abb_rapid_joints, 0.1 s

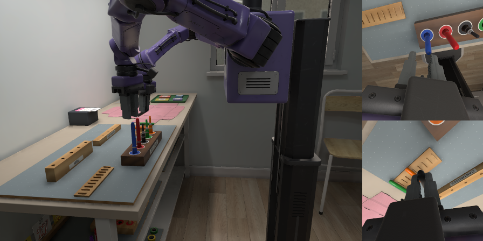R joints 116 43 51 114 -66 -77 -60, 474 -187 930, 11 -6 -99, 55 84 1, 11. L joints 120 39 58 117 -50 -83 69, 430 125 985, 0 0 -100, -39 -92 0, 24. Torso joints 777. Base. Camera 158 915 1183, 13 -96 -26, -99 -13 -3
T_ROB_R: MoveAbsJ [116.4,43.2,50.9,113.9,-66.0,-76.7,-59.9], vmax, fine, tool0;
T_ROB_R: g_MoveTo 11.3;
T_ROB_L: MoveAbsJ [120.2,39.0,58.2,116.8,-49.8,-83.1,69.4], vmax, fine, tool0;
T_ROB_L: g_MoveTo 24.5;
Set_torso [777.1];
Set_base [0.0,0.0,0.0];

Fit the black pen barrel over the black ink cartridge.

T_ROB_R: MoveAbsJ [116.8,41.8,52.7,110.2,-53.6,-78.3,-56.4], vmax, fine, tool0;
T_ROB_R: g_MoveTo 0.0;
T_ROB_L: MoveAbsJ [120.1,39.1,58.2,116.8,-49.9,-83.0,69.3], vmax, fine, tool0;
